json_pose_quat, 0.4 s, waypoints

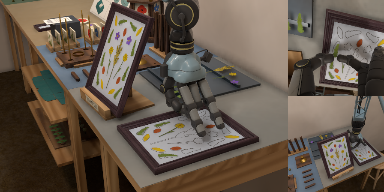R 676 -122 30, -1 1 -100, 22 -98 -1, 7, tips 0 -17 157, 30 118 163, 0 13 160, -30 117 164. Camera 252 -1013 560, 30 85 -44, 93 -36 -4
{"arm": {"position": [0.676, -0.122, 0.030], "rotation": [0.005, -0.994, -0.111, 0.005], "gripper": 0.007, "thumb": [0.000, -0.017, 0.157], "index": [0.030, 0.118, 0.163], "middle": [0.000, 0.013, 0.160], "ring": [-0.030, 0.117, 0.164]}}

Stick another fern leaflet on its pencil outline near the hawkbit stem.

{"arm": {"position": [0.677, -0.121, 0.021], "rotation": [0.005, -0.997, -0.081, 0.005], "gripper": 0.006, "index": [0.030, 0.120, 0.161], "middle": [0.000, 0.012, 0.159], "ring": [-0.030, 0.121, 0.160]}}
